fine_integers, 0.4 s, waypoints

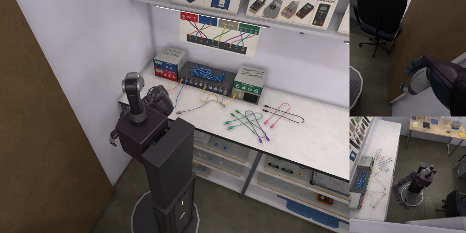R 395 -66 823, -14 15 -98, 31 95 10, 26, tips 13 21 104, 17 60 105, 3 60 105, -11 61 102, -23 63 92. Base. Camera -470 409 2125, 41 -51 -76, -80 -60 -3
39481,-6606,82289,-4513,-29365,-1851,2600,1263,2115,10354,1745,5967,10542,346,5984,10500,-1083,6137,10183,-2292,6314,9190,0,0,0

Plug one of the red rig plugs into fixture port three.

39146,-6760,79215,-4784,-29426,-2208,2886,1268,1790,10402,1747,6077,10510,345,5947,10484,-1085,6121,10179,-2285,6378,9188,-19,2,2
